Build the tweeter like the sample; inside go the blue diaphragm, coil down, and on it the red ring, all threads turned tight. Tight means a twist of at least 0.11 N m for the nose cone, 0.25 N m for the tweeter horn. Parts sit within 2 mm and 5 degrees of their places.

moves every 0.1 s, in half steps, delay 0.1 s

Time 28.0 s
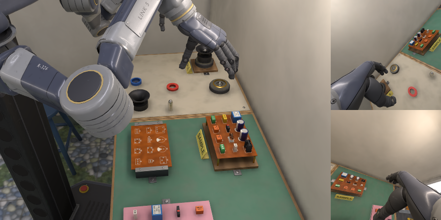C539 R519601415500600500598500480096t515488623i521606624m504606625r487607622l472604602e468576350 L502632533500600499402500519070t515496624i524413626m506410625r490460566l479461560e423634552

R435492435e433482437 L450566505t500497500i500501500m500502500r500499500l501500500e511594350
R436492434e423480438 L447566505501498501500t500490500i500505500m500507500r500499498l500500499e520574339
R433494428e415490437 L440572506t500505500i500498500m500501500r500500501l500500501e522550338
R429492427e412512443 L433574507e521528349
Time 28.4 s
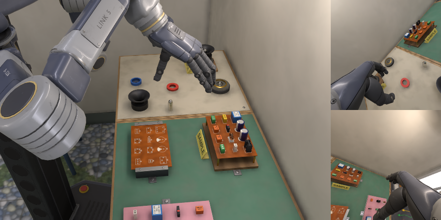C539 R505599400500600500598500480096t515488623i521606624m504606625r487607622l472604602e452571334 L491648534501600500402501518057t515488624i524416626m506414625r490460565l479461559e423655519

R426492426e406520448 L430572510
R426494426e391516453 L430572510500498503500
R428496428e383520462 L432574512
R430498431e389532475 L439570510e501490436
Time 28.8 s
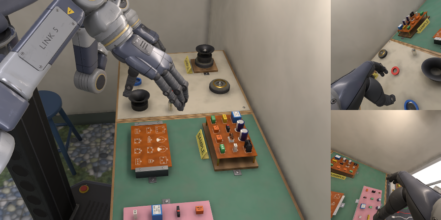C539 R487598381500600500598500480096t515488623i521606624m504606625r487607622l472604602e423575320 L474666536500600499401500516063t515492624i524414626m506414625r490460566l478461560e428658484

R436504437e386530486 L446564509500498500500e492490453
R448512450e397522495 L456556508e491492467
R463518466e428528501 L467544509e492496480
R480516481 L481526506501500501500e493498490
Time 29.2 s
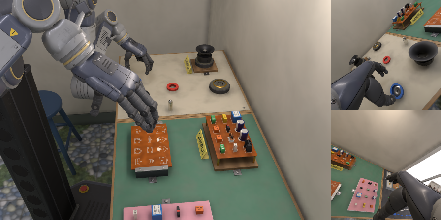C539 R474600368500600500598500480096t515488623i521606624m504606625r487607622l472604602e401582319 L463680538500600499401500515063t515492624i524414626m506414625r490460566l478461560e426656477

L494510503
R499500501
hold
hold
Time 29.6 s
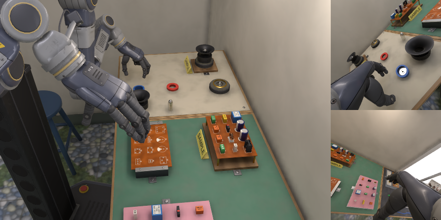C539 R473601366500600500598500480096t515488623i521606624m504606625r487607622l472604602e399584319 L462682538500600500401500515063t515492624i524414626m506414625r490460566l478461560e426656476

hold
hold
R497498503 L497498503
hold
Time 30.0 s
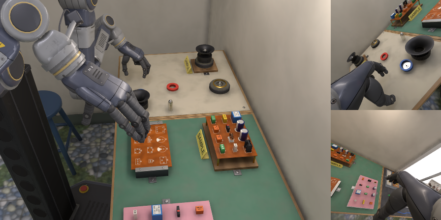C539 R473601366500600500598500480096t515488623i521606624m504606625r487607622l472604602e399584319 L462682538500600500401500516063t515492624i524414626m506414625r490460566l478461560e426656476

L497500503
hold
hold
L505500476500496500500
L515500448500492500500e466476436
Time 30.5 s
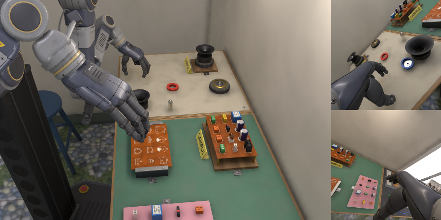C539 R472601367500600500598500480096t515488623i521606624m504606625r487607622l472604602e399583319 L462682538500600500401500515063t515492624i524414626m506414625r490460566l478461560e426655474

L520502424500480500500e444456404
L520506413500472500500e446434383
L517514421501480499500
L514526441
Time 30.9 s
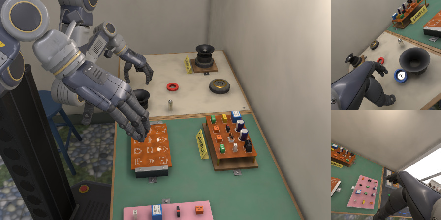C539 R472601366500600500598500480096t515488623i521606624m504606625r487607622l472604602e399583319 L466683521499600500400499500063t515492624i524414626m506414625r490460566l478461560e415643452

L508534471
L502532493499500499500
L500520503
R497498503
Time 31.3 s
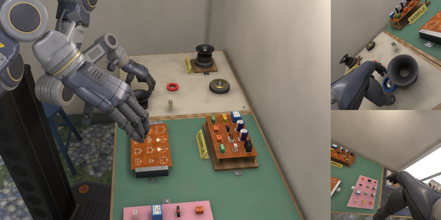C539 R473601366500600500598500480096t515488623i521606624m504606625r487607622l472604602e399583319 L468689514500600500400500498063t515492624i524414626m506414625r490460566l478461560e412639448

hold
hold
Lt500495500i500503500m500504500
Lt500488500i500511500m500512500
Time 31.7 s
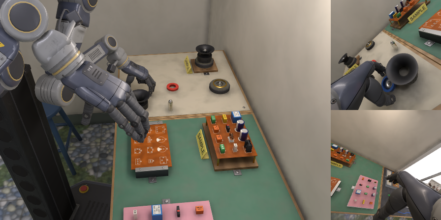C539 R472601366500600500598500480096t515488623i521606624m504606625r487607622l472604602e399583319 L468690515500600500400500498063t515492624i524414626m506414625r490460566l478461560e412639448

Lt500488500i500511500m500512500
Lt500499500i500503500m500501500
Lt500496499i500501499m500501499r500500499l501500499
Lt500491499i499503500m500504499r500500497l501500497
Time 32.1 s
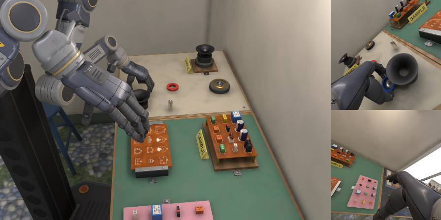C539 R472601366500600500598500480096t515488623i521606624m504606625r487607622l472604602e399583319 L468690515500600500400500498045t515483625i524423626m506424626r490460566l478461560e412639448

L498498504t500488498i499505499m500507498
L505484514500502500500m500506499r500500497l501500497
L516470523t501489499i500506499m500507499r500500497l501500497
L538460530499504501500
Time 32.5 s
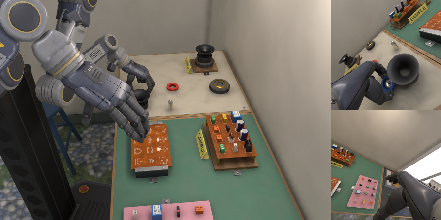C539 R472601366500600500598500480096t515488623i521606624m504606625r487607622l472604602e399583319 L469688516500600500400500499042t515481624i523424625m506424625r490460563l479461556e413642451

L562454535499508501500r500500497l500500498
L579458533500508500500l500500498
L591464525499506499500t500489498r500499497
L598470521499506499500
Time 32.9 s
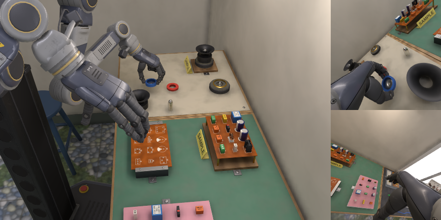C539 R472601366500600500598500480096t515488623i521606624m504606625r487607622l472604602e399583319 L482680522499600500400499504041t515481625i524425625m506425625r490460560l479461554e416651467

L600476517500506500500r500499498l500499499
L601482512501506499500
L603486508500508497500
L604490507499508499500t501489498r499499499l500499499
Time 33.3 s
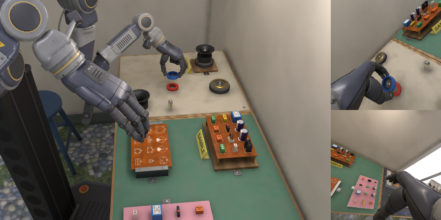C539 R472601367500600500598500480096t515488623i521606624m504606625r487607622l472604602e399584319 L504674526499600500400499509041t515481624i524425625m506425625r490459557l479460552e424658492

L604494507499506499500e556488596
L605498504500506497500e559480584
L602504504499506496500r500499499l500499499e564476569
L596510498499506496500
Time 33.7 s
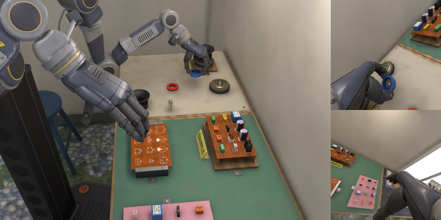C539 R472601367500600500598500480096t515488623i521606624m504606625r487607622l472604602e399584319 L531673527498600500401498515041t515481624i524425625m506425625r490458556l478459551e442654518

L585514498500506497500
L565518497500506497500
L544520497500504497500
L523514498
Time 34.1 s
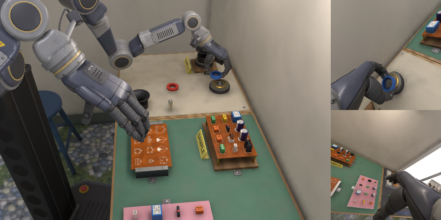C539 R473601367500600500598500480096t515488623i521606624m504606625r487607622l472604602e399584319 L548677526499600501402499520041t515481624i524425625m506425625r490458556l478458551e452650524

hold
L497500500499502499500
hold
hold
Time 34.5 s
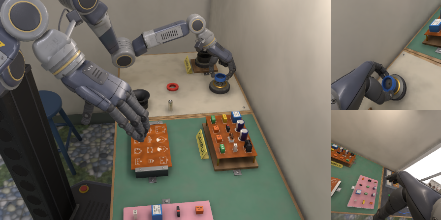C539 R472601367500600500598500480096t515488623i521606624m504606625r487607622l472604602e399584319 L550678526499600500402499521041t515481624i524425625m506425625r490458556l478458551e452649524

L500506503501498499500
L500514503503500497500
L499520501503500497500
L499522501
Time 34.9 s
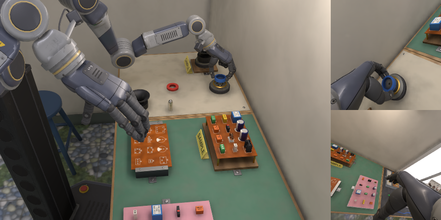C539 R472601367500600500598500480096t515488623i521606624m504606625r487607622l472604602e399583319 L550680526501600501402500521041t515481624i524425625m506425625r490458556l478458551e451650523

L499518501
L499512501
L499506501
hold
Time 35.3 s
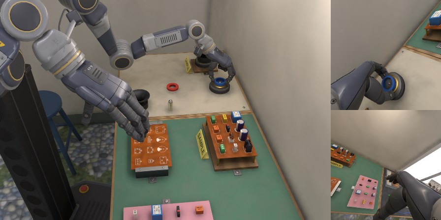C539 R472601367500600500598500480096t515488623i521606624m504606625r487607622l472604602e399583319 L550684527501600502402501520041t516481624i524425625m506425625r490458556l478458551e451651522

hold
Lt500494499i500502500m500503499
L497502500500498500500t500501500i500501500m500501500
L497502500500496500500t500502500i500499500m500499500
L497498500t500503500i500497500m500497500
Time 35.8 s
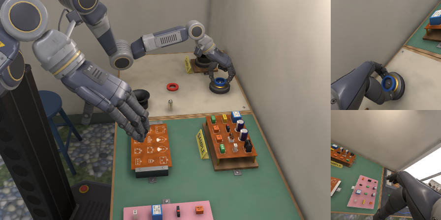C539 R472601367500600500598500480096t515488623i521606624m504606625r487607622l472604602e399584319 L550684527501600502402501520042t515482624i524424625m506424625r490458556l478458551e451651522

L499484501500498500500t500503500i500496500m500496500
L496470501500498500500t500508500i500492500m500492500r500501502l500501501
L479460501500498500500t500510500i500490500m500490500r500503503l501502505
L456460503499496501500r500502506l500501504
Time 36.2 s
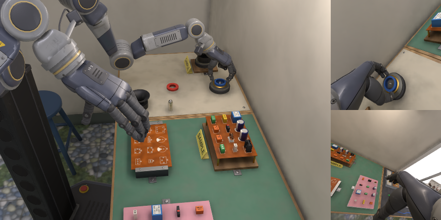C539 R473601367500600500598500480096t515488623i521606624m504606625r487607622l472604602e399584319 L549680527501600502402500518056t515488624i524417625m506417625r490458557l478459551e450651522

L429474503t500505500r500501504l501502504
L411490504499498501500r500500503l501501504
L404500505499496501500r500500502l501501504
L402506503r500500502
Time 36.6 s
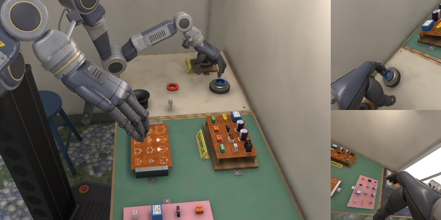C539 R472601367500600500598500480096t515488623i521606624m504606625r487607622l472604602e399583319 L533675527500600501401500515068t515495624i524412625m506412625r490460562l479461557e438656513

L402512503499498501500r500500502
L405516503499498501500r500500502l500500501
L412522505499496501500r500500502
L422526504
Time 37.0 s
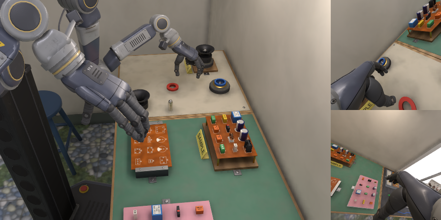C539 R472601367500600500598500480096t515488623i521606624m504606625r487607622l472604602e399583319 L512678528501600500401500512068t515495624i524412625m506412625r490460565l479461559e426659496

L442528502
L463526501500498500500
L483516502
L494506503
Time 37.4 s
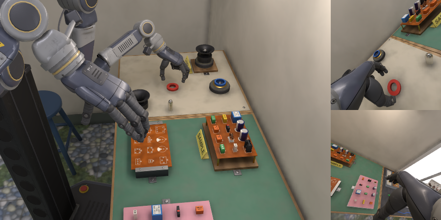C539 R472601367500600500598500480096t515488623i521606624m504606625r487607622l472604602e399583319 L501683528501600500401501510068t515495624i524412625m506412625r490460566l479461560e422658486

hold
hold
L499510501
L500522503
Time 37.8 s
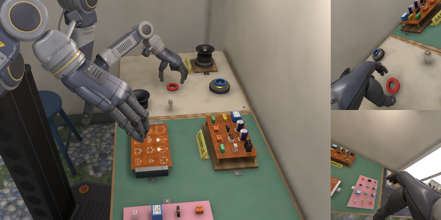C539 R472601367500600500598500480096t515488623i521606624m504606625r487607622l472604602e399583319 L501684528500600500401500510068t515495624i524412625m506412625r490460566l479461560e422658486

L500528503
L499526501
L499522501
L499518501
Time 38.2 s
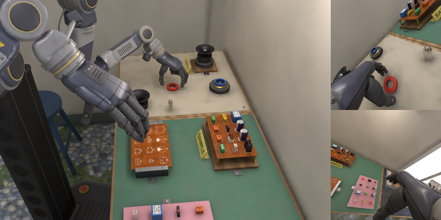C539 R472601367500600500598500480096t515488623i521606624m504606625r487607622l472604602e399583319 L501690529500600500401500511068t515495624i524412625m506412625r490460566l479461560e421657484

hold
L499502501
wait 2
Lt500495500i500504500m500504500
Lt500488500i500512500m500512500
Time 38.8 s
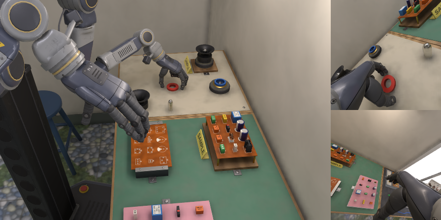C539 R472601367500600500598500480096t515488623i521606624m504606625r487607622l472604602e399583319 L501692529500600500401500510068t515495624i524412625m506412625r490460566l479461560e421657484

Lt500488500i500512500m500512500
Lt500489500i500511500m500512500
Lt500498500i499501500m500501500
Lt500492499i499503500m500502499r500499498l500500498
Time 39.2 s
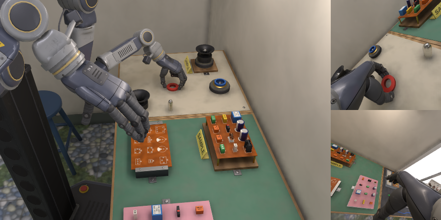C539 R472601367500600500598500480096t515488623i521606624m504606625r487607622l472604602e399583319 L501692529500600500401500510045t515484625i524424625m506424626r490460566l479461560e421657484

Lt501486498i499505499m500504498r500500497l501500497
Lt501486498i499507499m500506498r500500497
L500496500t501485497i499510498m500509498r500500497l501499497
L503482500500498500500t501485497r500500497
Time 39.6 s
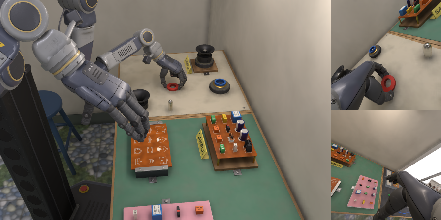C539 R472601367500600500598500480096t515488623i521606624m504606625r487607622l472604602e399583319 L501692529500600500401500510043t515482624i524424625m506424625r490460563l479461557e421657484

L508464500500496500500r500500497l500500498
L524452500499496501500r500500497l500500498
L543444499499494501500
L564448498500492500500t500484497m500507499r500499498l500499498
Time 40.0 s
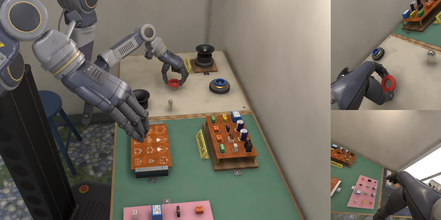C539 R472601367500600500598500480096t515488623i521606624m504606625r487607622l472604602e399583319 L504685528500600500400500508042t515482624i524425625m506425625r490460559l479460554e422658488

L579458497500494500500
L588470498500494500500e548492590
L591478498499492499500m500507498r499499499l500499499e552486585
L592488499499492499500
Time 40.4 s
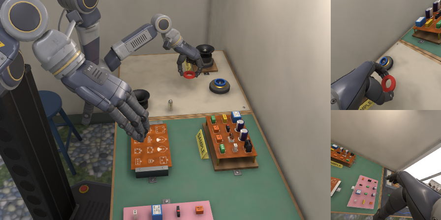C539 R473601367500600500598500480096t515488623i521606624m504606625r487607622l472604602e399584319 L524675528499600500400499502042t515482624i524425625m506425625r490459558l479459552e435657511

L592496496500494497500
L584502496500494497500r500499499l500499499
L574510497500492497500
L554518499
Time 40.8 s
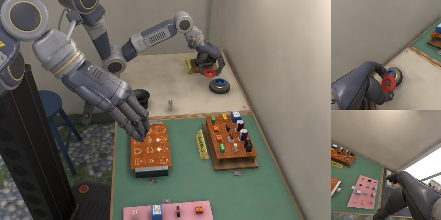C539 R472601367500600500598500480096t515488623i521606624m504606625r487607622l472604602e399584319 L541674527499600500400499498042t515482624i524425625m506425625r490458557l478458551e445653519

L535522500500496500500
L517514501500496500500
hold
L496500501
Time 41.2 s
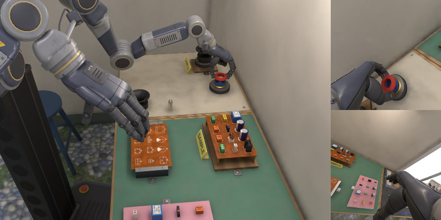C539 R472601367500600500598500480096t515488623i521606624m504606625r487607622l472604602e399584319 L551678527499600500400499494042t515482624i524425625m506425625r490458556l478458551e452651522

hold
hold
hold
L499506501
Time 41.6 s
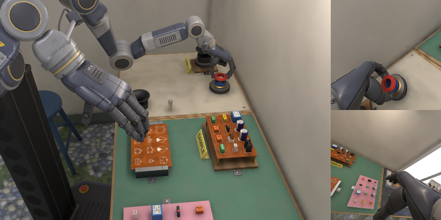C539 R472601367500600500598500480096t515488623i521606624m504606625r487607622l472604602e399583319 L550678527499600500400499494042t515482624i524425625m506425625r490458556l478458551e451651521

L499512501
L499516501
L497516500
L497514500
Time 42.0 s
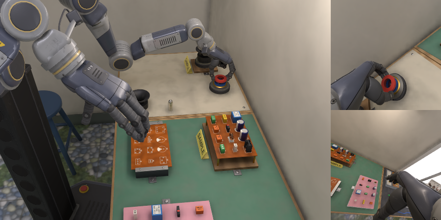C539 R472601367500600500598500480096t515488623i521606624m504606625r487607622l472604602e399583319 L551681527499600500400499494042t515482624i524425625m506425625r490458556l478458551e451651521

L500510500
hold
hold
hold
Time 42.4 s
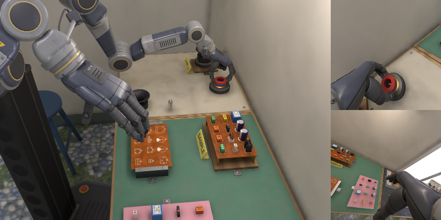C539 R472601367500600500598500480096t515488623i521606624m504606625r487607622l472604602e399583319 L551683527500600500400500494042t515482624i524425625m506425625r490458556l478458551e450652520

L497500500500498500500t501492499i500504500m500504499
Lt500501500i500501500m500501500
L499500501500498500500t500502500i500499500m500499500
L499498501500496500500t500502500i500497500m500497500
L499484501499492499500t500503500i500496500m500496500
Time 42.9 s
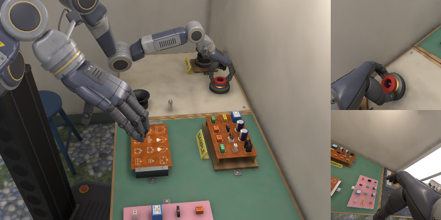C539 R472601367500600500598500480096t515488623i521606624m504606625r487607622l472604602e399584319 L551683527500600500400500492046t515485624i524424625m506424625r490458556l478458551e450652520

L496468498499488499500t500507500i500492500m500491500r500501502l500501501
L481454488500482500500t500507500i500492500m500491500r500503503l501502505
L461450476500478500500m500494500r500501506l500501503
L441462462500476500500r500501504l501502505
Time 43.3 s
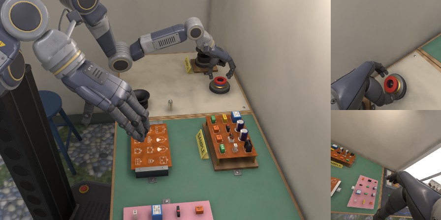C539 R473601367500600500598500480096t515488623i521606624m504606625r487607622l472604602e399583319 L548675525500600500402500481061t515491624i524415625m506415625r490460559l478459554e449653518

L424474450501476501500r500500503l500500503
L419484445501476501500r500500502
L416492444499476501500r500500502l500500502
L414496443499476501500r500500502
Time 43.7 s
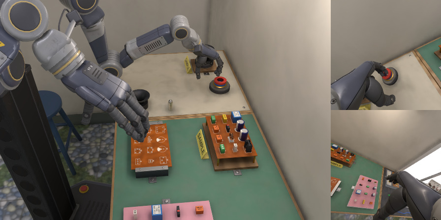C539 R472601367500600500598500480096t515488623i521606624m504606625r487607622l472604602e399583319 L534670516500600500406500465063t515492624i524414625m506414625r490460563l478460557e441657510

L414500443500476500500r500500502
L416504444501476501500r500500502l501500501
L416508444500476503500
L423514449499476501500l501501501
